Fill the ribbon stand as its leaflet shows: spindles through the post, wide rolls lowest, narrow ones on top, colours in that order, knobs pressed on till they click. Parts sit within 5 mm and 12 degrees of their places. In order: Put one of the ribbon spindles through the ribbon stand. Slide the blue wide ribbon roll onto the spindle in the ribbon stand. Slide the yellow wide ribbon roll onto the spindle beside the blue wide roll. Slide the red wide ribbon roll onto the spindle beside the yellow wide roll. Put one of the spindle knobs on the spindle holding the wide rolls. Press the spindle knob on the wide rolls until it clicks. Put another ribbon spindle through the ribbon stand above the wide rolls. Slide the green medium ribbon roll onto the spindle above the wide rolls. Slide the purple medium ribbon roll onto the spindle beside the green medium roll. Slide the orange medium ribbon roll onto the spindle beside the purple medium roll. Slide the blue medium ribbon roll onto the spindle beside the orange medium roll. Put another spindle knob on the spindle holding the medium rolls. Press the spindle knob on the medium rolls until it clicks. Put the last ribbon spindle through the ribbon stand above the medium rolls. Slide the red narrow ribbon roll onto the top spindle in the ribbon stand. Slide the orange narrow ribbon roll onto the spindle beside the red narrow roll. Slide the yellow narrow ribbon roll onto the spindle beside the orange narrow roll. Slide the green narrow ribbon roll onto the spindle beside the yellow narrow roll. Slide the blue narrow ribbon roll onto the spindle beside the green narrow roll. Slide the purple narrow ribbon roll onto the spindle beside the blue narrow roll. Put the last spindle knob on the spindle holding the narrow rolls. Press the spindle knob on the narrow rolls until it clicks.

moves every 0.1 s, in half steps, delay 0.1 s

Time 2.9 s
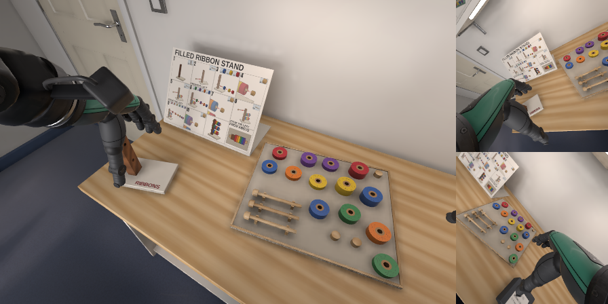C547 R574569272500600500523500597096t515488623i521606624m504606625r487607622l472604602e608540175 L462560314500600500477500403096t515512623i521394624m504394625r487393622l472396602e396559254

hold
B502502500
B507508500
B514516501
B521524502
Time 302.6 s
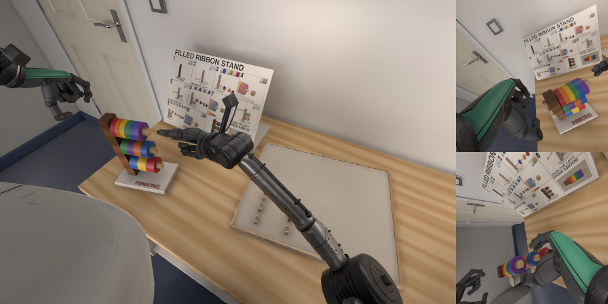C547 R462591362403500525518572567057t515511625i524583625m507583626r490540566l478539560e552609274 L404575369518598496475501403032t516486608i516421609m506456574r490460566l478461559e343567287

R553476487 L506464498
R541480490 L504480500
R530482493
R516490495
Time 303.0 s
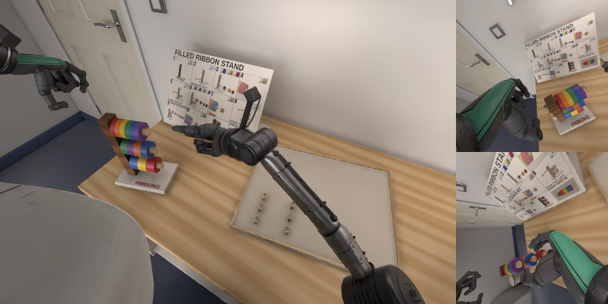C547 R472587359403500525517572568057t515511625i524583625m507583626r490540566l478539560e559607269 L406569369518598496475501403032t516486608i516421609m506456574r490460566l478461559e345565290

hold
L500500498
hold
hold
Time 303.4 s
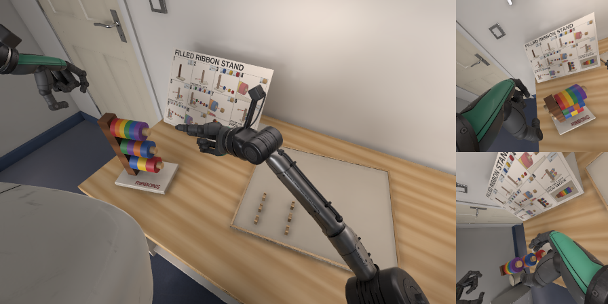C547 R473586359403500525517572568057t515511625i524583625m507583626r490540566l478539560e560606268 L406569369518598496475501403032t516486608i516421609m506456574r490460566l478461559e345565290

hold
hold
hold
hold
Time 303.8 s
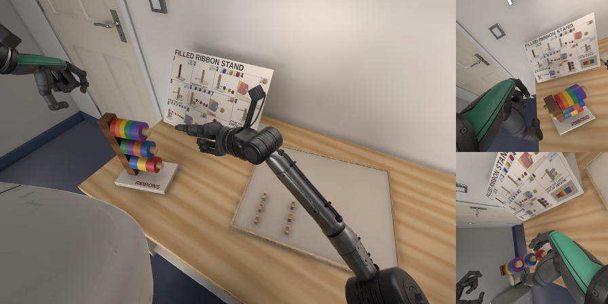C547 R473586359403500525517572568057t515511625i524583625m507583626r490540566l478539560e560606268 L406569369518598496475501403032t516486608i516421609m506456574r490460566l478461559e345565290

hold
hold
hold
hold
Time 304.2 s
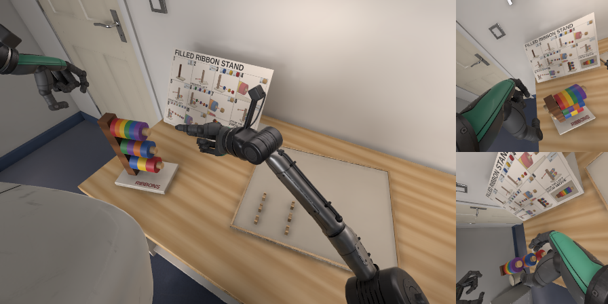C547 R473586359403500525517572568057t515511625i524583625m507583626r490540566l478539560e560606268 L406569369518598496475501403032t516486608i516421609m506456574r490460566l478461559e345565290

done
